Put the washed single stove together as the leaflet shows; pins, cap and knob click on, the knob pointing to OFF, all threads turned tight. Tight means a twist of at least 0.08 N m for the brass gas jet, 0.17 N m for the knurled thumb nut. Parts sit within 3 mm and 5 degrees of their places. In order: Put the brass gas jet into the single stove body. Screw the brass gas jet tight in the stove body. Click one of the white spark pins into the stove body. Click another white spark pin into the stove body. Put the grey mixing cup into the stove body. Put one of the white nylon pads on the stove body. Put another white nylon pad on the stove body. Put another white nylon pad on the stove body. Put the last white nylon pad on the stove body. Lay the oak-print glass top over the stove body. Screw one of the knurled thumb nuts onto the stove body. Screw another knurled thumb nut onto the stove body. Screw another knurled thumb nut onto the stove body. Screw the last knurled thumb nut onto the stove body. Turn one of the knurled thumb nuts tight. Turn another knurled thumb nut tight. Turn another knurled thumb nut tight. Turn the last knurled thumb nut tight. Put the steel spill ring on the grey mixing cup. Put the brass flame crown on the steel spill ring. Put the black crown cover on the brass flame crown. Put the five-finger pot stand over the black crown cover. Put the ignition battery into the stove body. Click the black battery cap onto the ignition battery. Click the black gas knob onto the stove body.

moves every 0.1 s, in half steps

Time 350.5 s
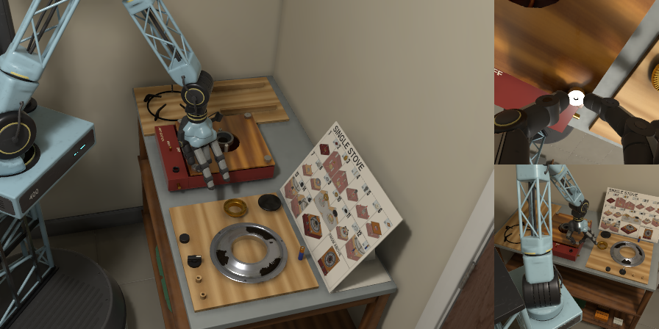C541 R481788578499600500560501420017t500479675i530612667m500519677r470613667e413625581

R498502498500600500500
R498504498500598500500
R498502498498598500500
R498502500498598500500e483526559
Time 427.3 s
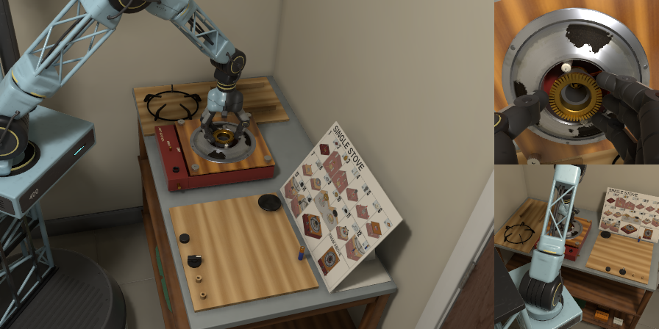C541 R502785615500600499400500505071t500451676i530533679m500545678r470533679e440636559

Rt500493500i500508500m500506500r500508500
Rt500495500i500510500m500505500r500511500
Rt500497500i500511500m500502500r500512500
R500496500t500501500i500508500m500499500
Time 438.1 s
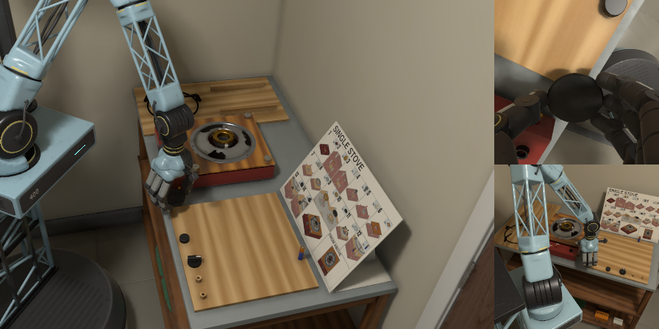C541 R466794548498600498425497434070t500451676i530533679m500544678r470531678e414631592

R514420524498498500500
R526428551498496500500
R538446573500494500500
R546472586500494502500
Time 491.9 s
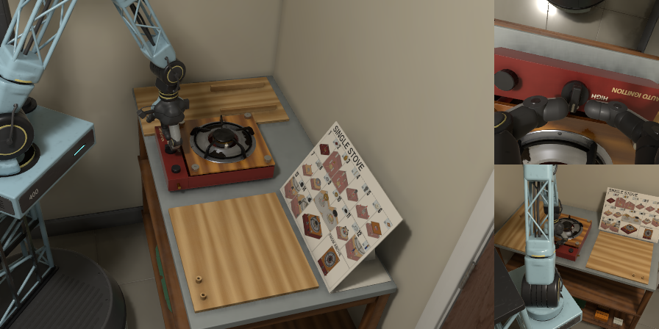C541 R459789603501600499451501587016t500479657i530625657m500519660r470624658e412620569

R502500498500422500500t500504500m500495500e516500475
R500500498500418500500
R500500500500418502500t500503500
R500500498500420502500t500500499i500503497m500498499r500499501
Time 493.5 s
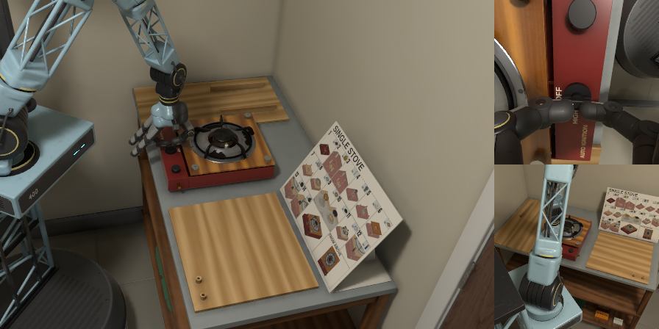C541 R459792603501600501404501473005t500485654i530620661m500513656r470619662e424623557

Ri500493505r500494504
R495534497i500494505r500493505
Rt500501504i500497502r500493505
Ri500499501m500499503r500492505
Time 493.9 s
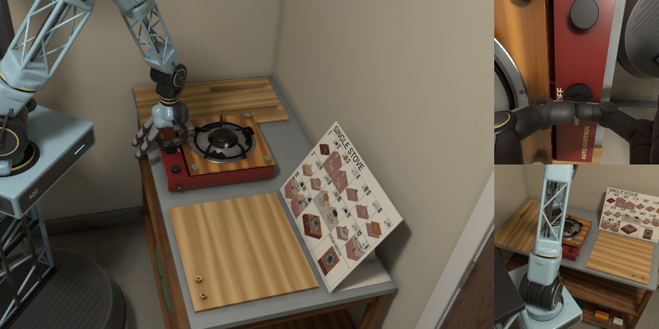C541 R460793603501600501404502473000t500486652i530610669m500508654r470612667e424623557

R493524497r500492505
R493510497i500497502r500494504
R493492497i500498501r500494503
R493472497m500499501
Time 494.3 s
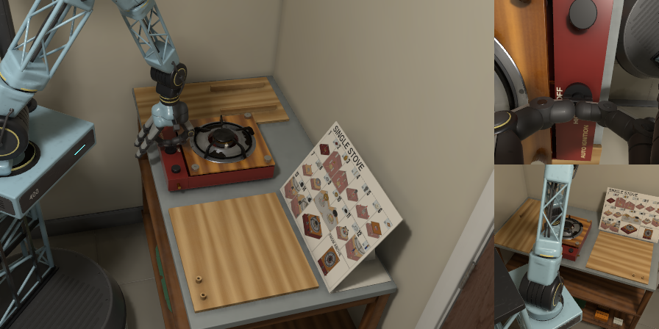C541 R459792603500600500404501473000t500486655i530607671m500508657r470603673e423622556

R493456497t500499503i500502499m500502502r500499500
R493450497t500487511i500508494m500514511r500511493
R493458497t500473517i500514489m500529517r500518488e464478487
R495470497t500470515i500513489m500533516r500518488e472484492
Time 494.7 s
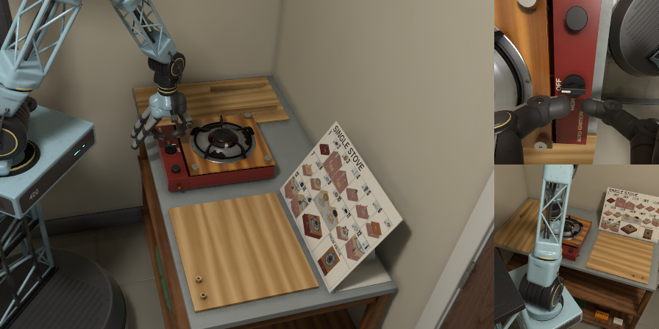C541 R458782602500600500404500473022t500476666i530614666m500521668r470610668e416617551

R494480499i500511491m500524509r500514489
R494482499t500488503r500508493
R491482497
R491480497t500498499m500502500r500505496
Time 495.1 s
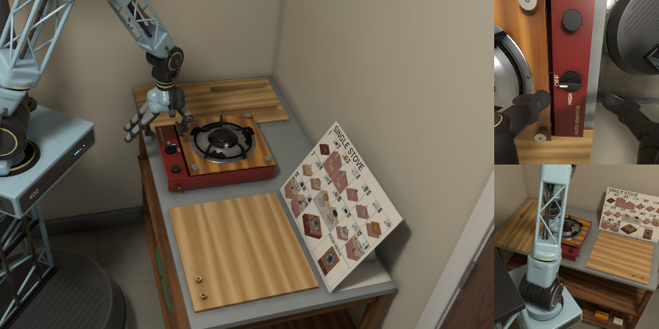C541 R456778602500600500404500473068t500453676i530625656m500544677r470620661e411615550

R493480497t500499499
R491480497
R491482497
R491480497
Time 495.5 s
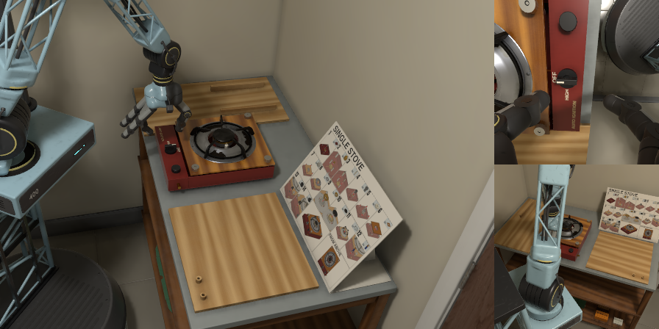C541 R454773601500600500404500473070t500453675i530625656m500546677r470623658e407613548

R492480499
R491480497
R491482497
R491482497
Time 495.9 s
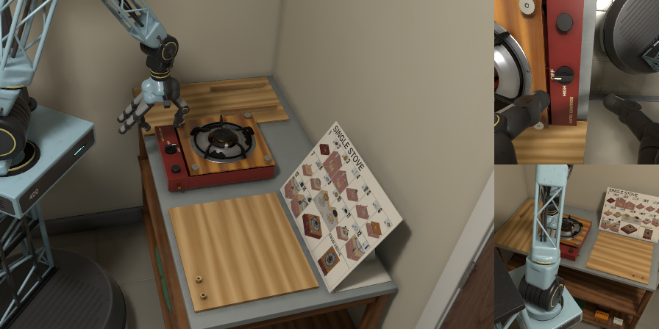C541 R453769601500600500404500473070t500453675i530625656m500546677r470624658e402611546

R491482497
R491480497
R491482497
R491484497
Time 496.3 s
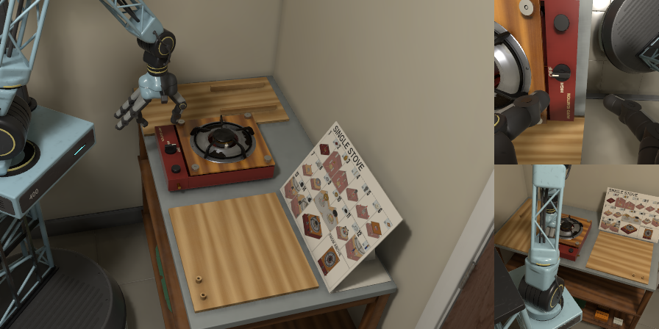C541 R451765600500600500404500473070t500453675i530625656m500546677r470624658e397609545

R493486497
R496486499
R496488499
R496490499
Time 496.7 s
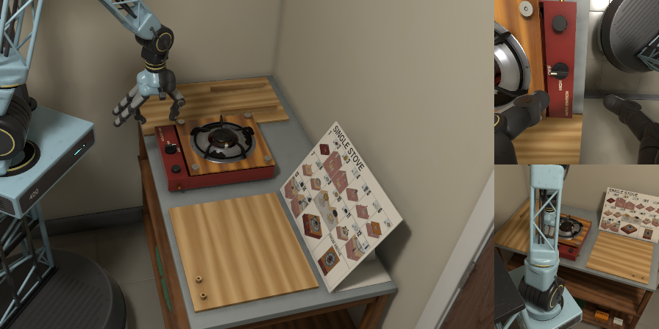C541 R450762600500600500404500473070t500453675i530625656m500546677r470624658e394608544

R496494499
hold
R500500500
hold
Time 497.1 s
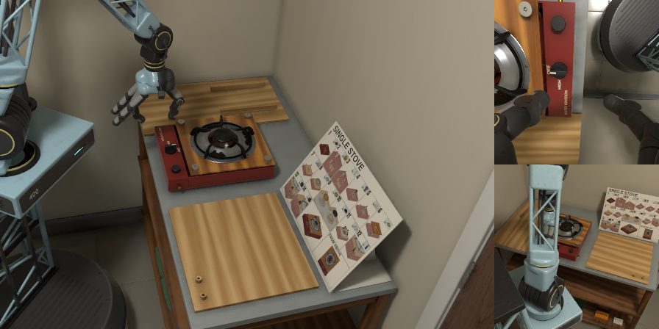C541 R449761600500600500404500473070t500453675i530625656m500546677r470624658e393607543

hold
hold
hold
hold
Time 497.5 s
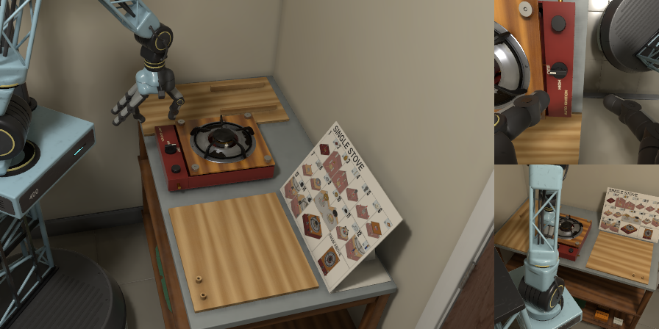C541 R449761600500600500404500473070t500453675i530625656m500546677r470624658e393607543

hold
hold
hold
hold
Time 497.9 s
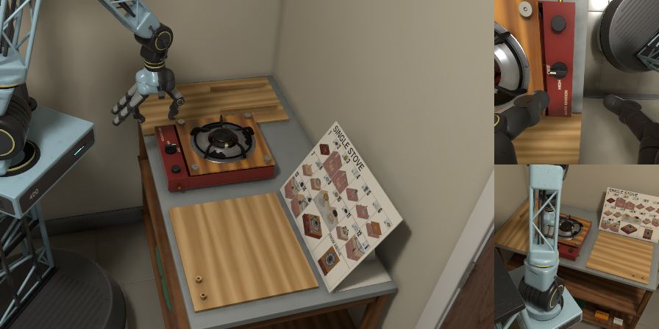C541 R449761600500600500404500473070t500453675i530625656m500546677r470624658e393607543

done
